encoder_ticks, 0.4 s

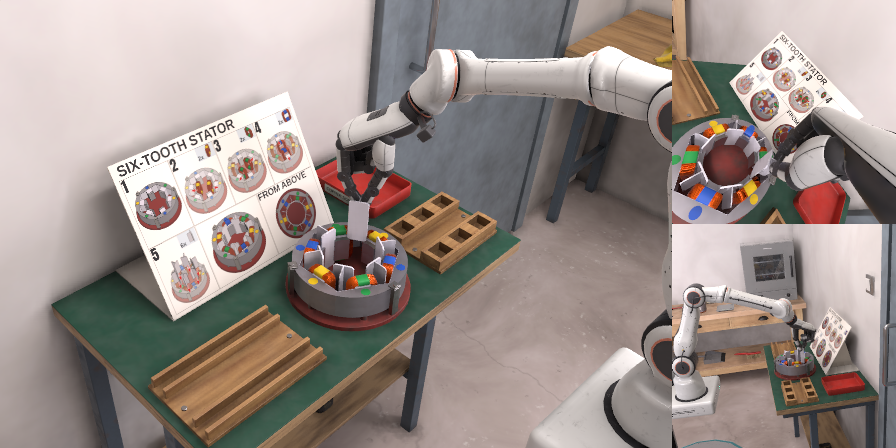R joints 0 13 98 16 48 -60, 674 87 158, -1 1 -100, 86 51 -1, 0, tips 29 56 177, 30 75 177, 8 57 91, -14 53 84, -30 54 77. Torso joints 388. Base. Camera -103 924 961, 56 -56 -61, -68 -73 4
2051,2190,3163,2236,2590,1363,0,29,56,177,30,75,177,8,57,91,-14,53,84,-30,54,77,388,0,0,2048

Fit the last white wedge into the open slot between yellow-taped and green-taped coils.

2049,2192,3171,2243,2579,1361,0,31,67,173,29,65,172,8,57,91,-14,54,84,-30,54,78,388,0,0,2048
